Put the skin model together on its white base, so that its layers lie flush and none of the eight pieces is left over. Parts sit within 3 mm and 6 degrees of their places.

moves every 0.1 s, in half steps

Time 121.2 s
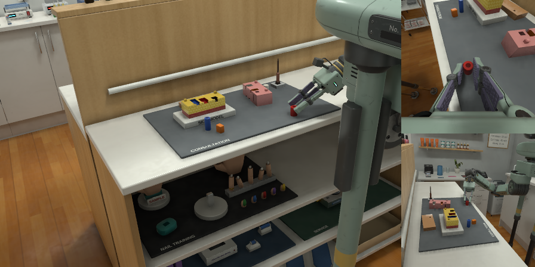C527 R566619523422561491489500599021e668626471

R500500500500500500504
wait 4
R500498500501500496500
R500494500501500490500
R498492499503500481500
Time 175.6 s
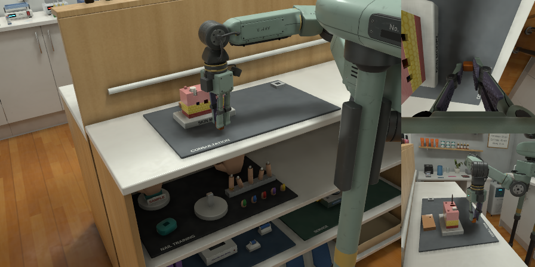C527 R504615503500600500559500420021e592557523

R495422512507510498500e492464482
R492410525508512497500
R486406546510512495500
R479410564510514495500
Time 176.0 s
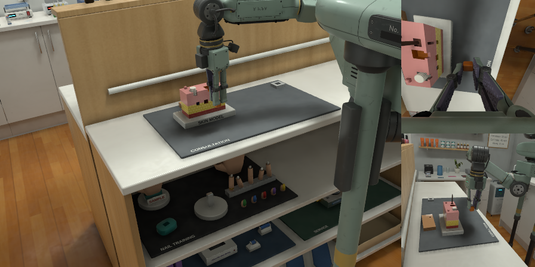C527 R503597508503600506553504415021e590548518

R475432580511514496500
R473458588511512496500
R477488581510510495500
R481508564507508498500
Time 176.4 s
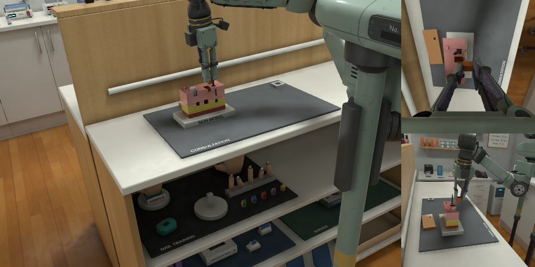C527 R498587525507599511546507411021e582544516

R490520536506504500500
R495522517
R499514504
hold
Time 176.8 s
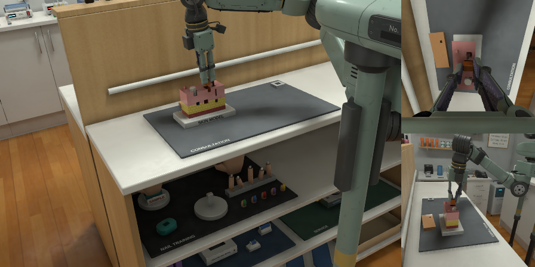C527 R496591530507599514544509411021e581546516

hold
hold
R500506500
R497510500e496510507
R497512500
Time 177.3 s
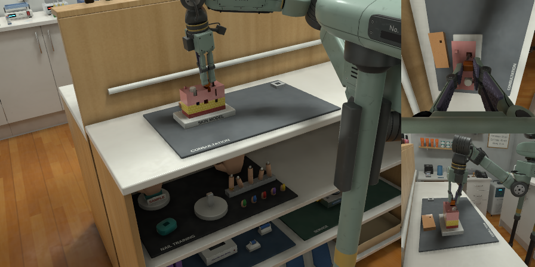C527 R496592530507599513544509411021e581546517

hold
R500502497
R500500497
R498502499497502500500
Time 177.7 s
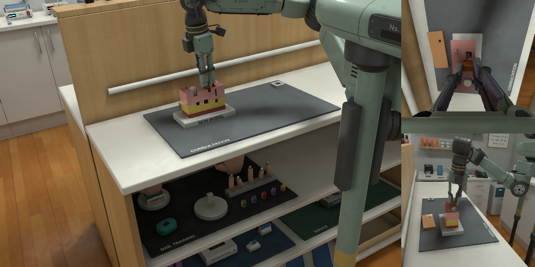C527 R496593529507599514544509411021e581547517

R500506503492502503500
R502508504488500505500
R503510505488500508500
R503510503490500505500
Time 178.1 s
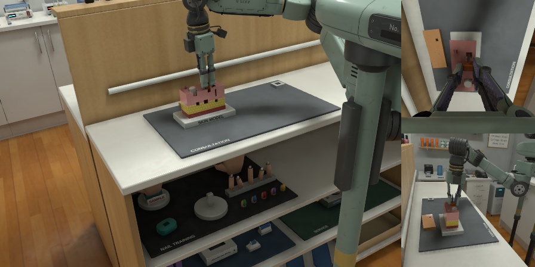C527 R496594530505600508543505410021e582550519

R503510503490500505500
R500510503492500503500
R500510503493500505500
hold
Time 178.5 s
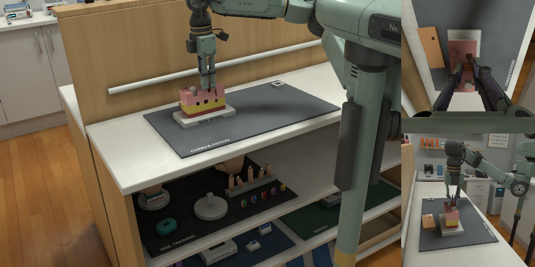C527 R496596530501600501543500410021e584552521

R500502500500500500500
hold
hold
R500502500500500500510
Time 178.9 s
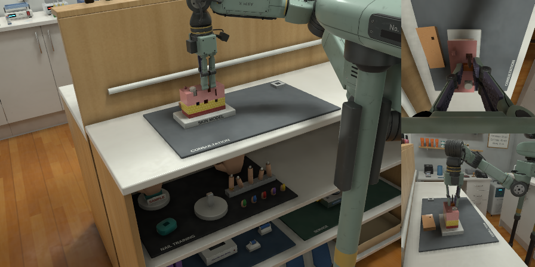C527 R496596531501600501543500410021e584552521

hold
hold
R500500500
hold
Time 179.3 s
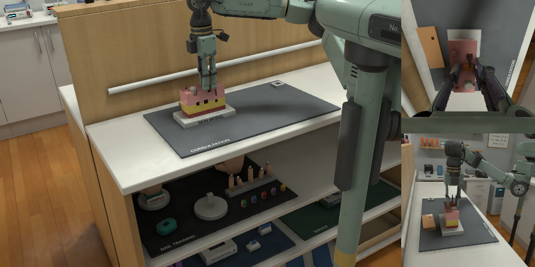C527 R496597531501600501543500410031e584553521

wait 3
R500488500500500500540
R500474500
R500450500
R500428503
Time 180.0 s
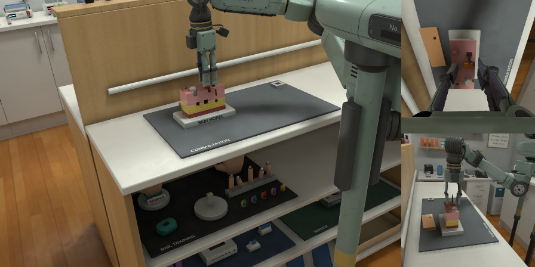C527 R496591531501600501543500410045e583550519

R497414516
R494418534
R485466572500496500500
R478524603500494500500
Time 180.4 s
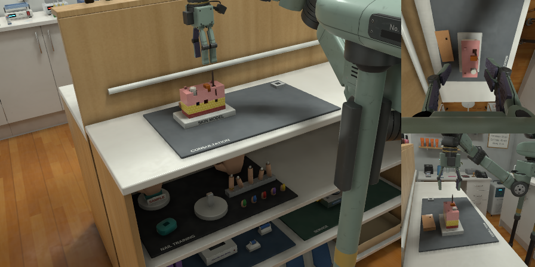C527 R495577537501600500544500410071e577546516

R477574611500494500500
R482600596500494500500
R488616569502492501500
R492622546502492501500
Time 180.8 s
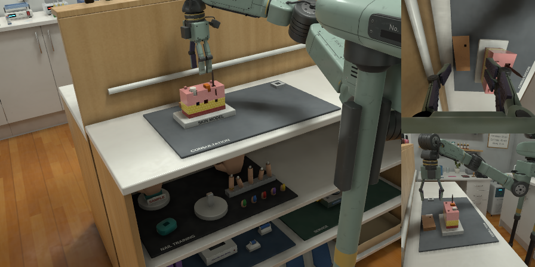C527 R491594557501600499548499412071e570557520

R495614527
R498592514502498501500
R499564504502498501500
R500542503502498501500
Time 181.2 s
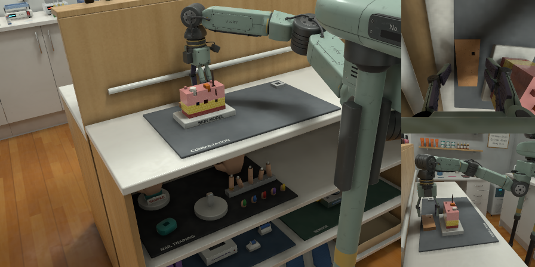C527 R490614560500600500551500414071e572565524

R500518500
hold
hold
hold
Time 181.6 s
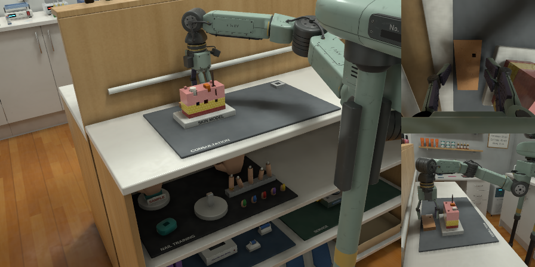C527 R490616560500600500551500414071e573566525

R499512502500500500497
R499524502
R499530502e499522507
R500526500
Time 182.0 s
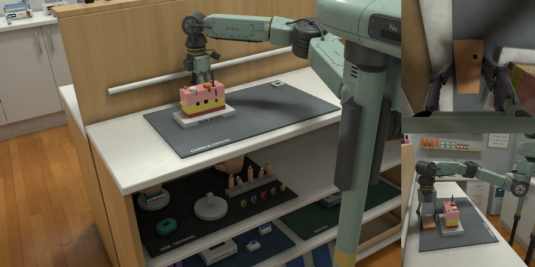C527 R490620561500600500551500414068e573569525

R498516499
hold
hold
hold
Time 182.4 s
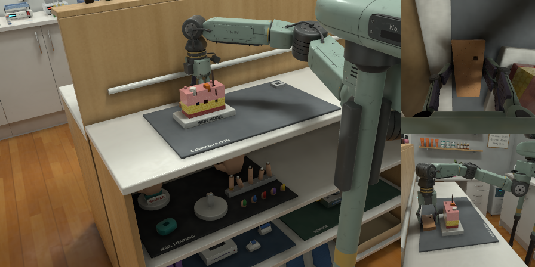C527 R490622561500600500551500414068e573570526

R500500500500500500482
hold
hold
hold
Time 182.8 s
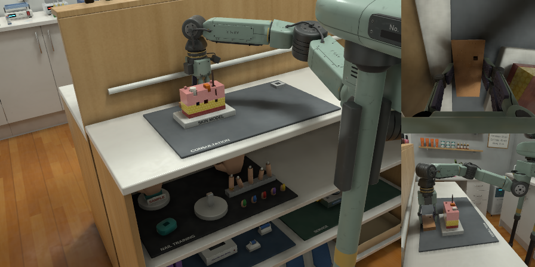C527 R490622561500600500551500414055e573570526

hold
hold
R500500500500500500492
hold
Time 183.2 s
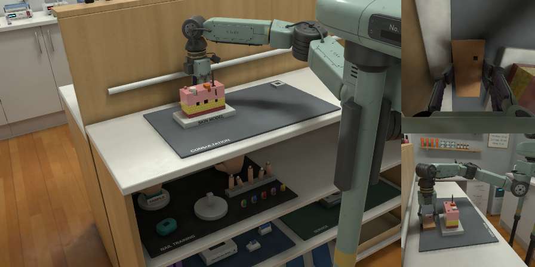C527 R490622561500600500551500414055e573570526

hold
hold
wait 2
R500490500
R500474500
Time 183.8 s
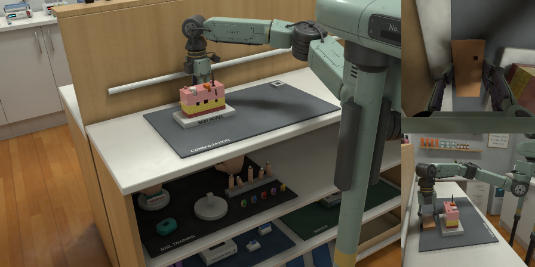C527 R490621561500600500551500414055e573570526

R501448498500502500500
R502426494
R502400489500504500500
R503384479500506500500
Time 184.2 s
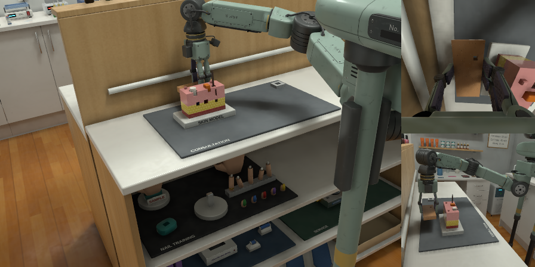C527 R490604559500600500549500413055e572563523

R506378463500506500500
R511378445500506500500
R514398427500506500500
R514418411500506500500
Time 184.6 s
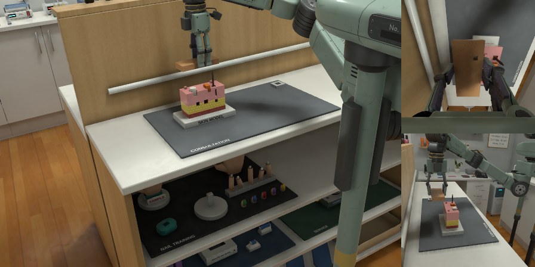C527 R492582547499600501545501411055e573551518

R515456410498506499500
R515488420498504499500
R509514450
R504520477
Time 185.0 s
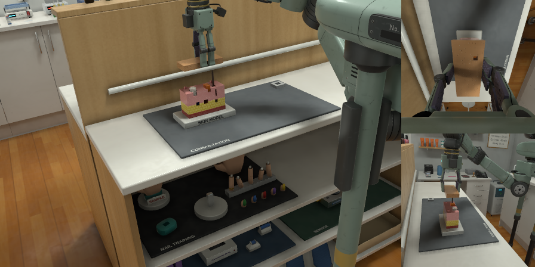C527 R495579533500600501543501410055e579546516

R501516493
R500508500
hold
hold
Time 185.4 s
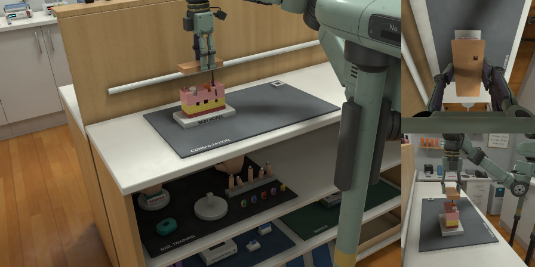C527 R495581533500600500543500410055e580547517

R499508502
R499518502
R499532502500502503500
R502544501500502506500
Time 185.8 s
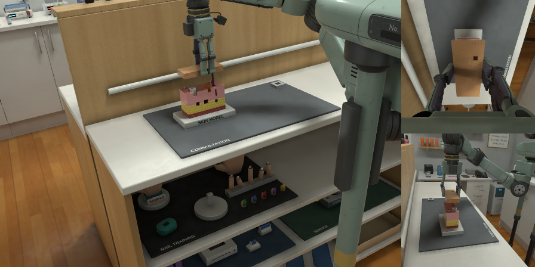C527 R495586533499600501543501409055e581548518

R506542500502500515500
R507532498504500522500e562528517
R507518498504500522500
R504510498502500515500
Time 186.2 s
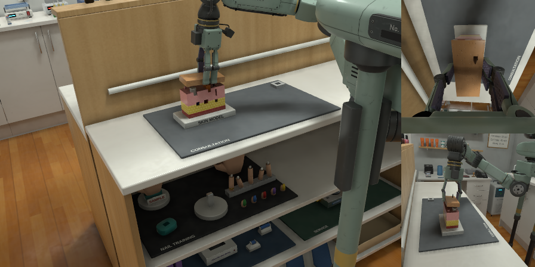C527 R496592533485599503542509410055e591553521

R503504500
hold
hold
R500502500
R500506500
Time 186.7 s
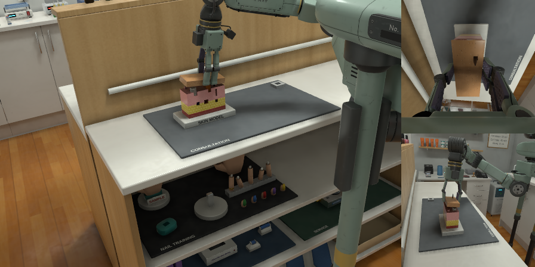C527 R496592533484599504542510410055e593554521

R502506501
hold
R499500502
R496500502
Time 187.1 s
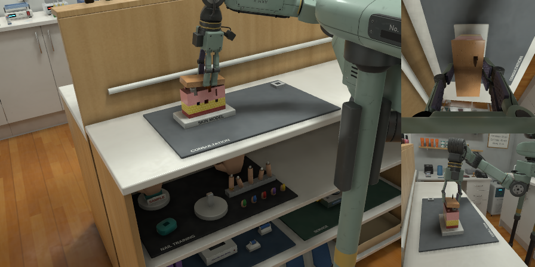C527 R496593533484599504542510410055e593554521

R496500502
R497502500
R497504500498500496500
R496506499496500489500
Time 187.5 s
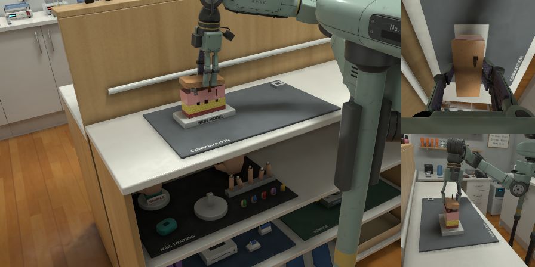C527 R495594533486599503542508410055e592554522

R496508499496500483500
R497510500497500482500
R497510500498500485500
R498510499498500487500
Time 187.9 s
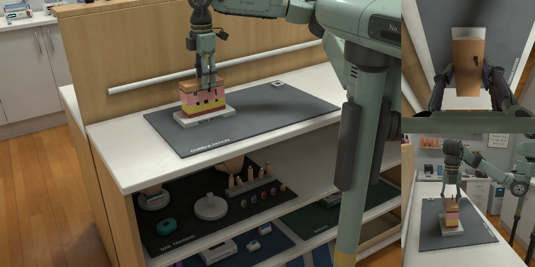C527 R495595533497600501543502410055e584553521

R500506500
hold
hold
hold
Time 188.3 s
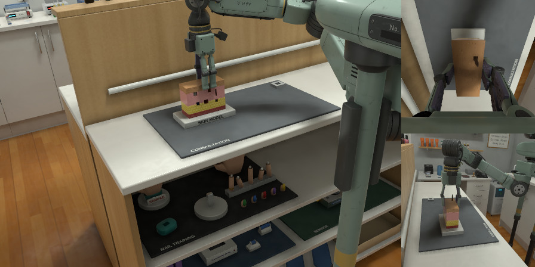C527 R495596533500600500543500410055e583553521

R500500500500500500510
R500500500500500500509
hold
hold
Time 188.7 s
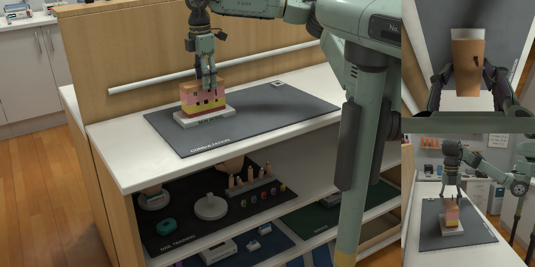C527 R495596533500600500543500410064e583553521

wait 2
R500492500500500500535
R500480500
R498460499
R500442500
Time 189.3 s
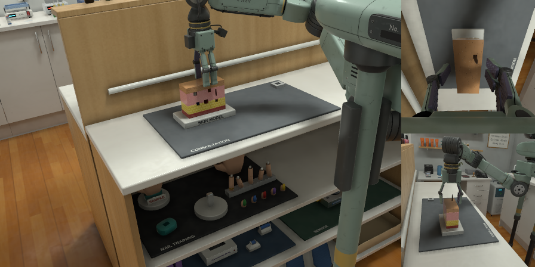C527 R495592533500600500542500409078e582551520

R501418498
R505406494
R518404479
R536416465
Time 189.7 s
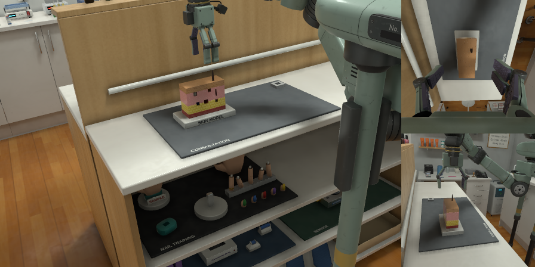C527 R496574531500600500543500410100e580543515

R544438459e532478488
R543460460e532492496
R531480471e523500501
R519488482
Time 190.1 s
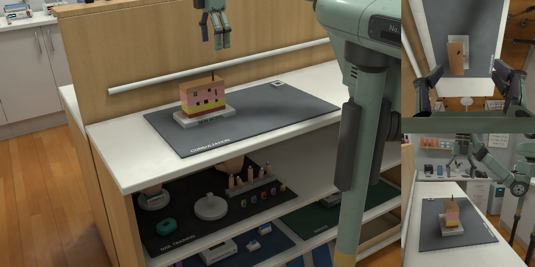C527 R504564524500600501543501410100e586540513

R508494491
hold
hold
hold
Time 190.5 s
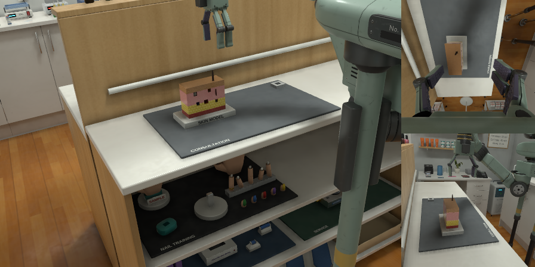C527 R505564522500600500543500410100e587540513

hold
hold
hold
hold
